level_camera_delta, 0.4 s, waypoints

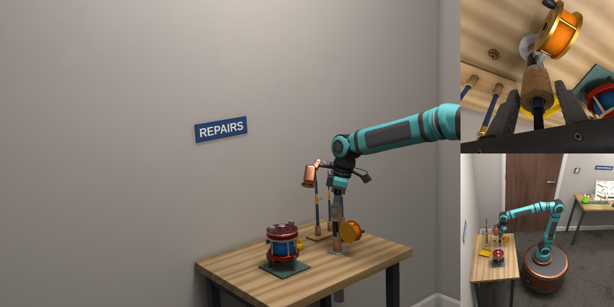R 321 564 1649, -21 98 6, -26 0 -97, 48. Base. Camera 722, -2 20 98, 100 8 0

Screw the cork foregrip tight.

R500499496499387501500 B500500500
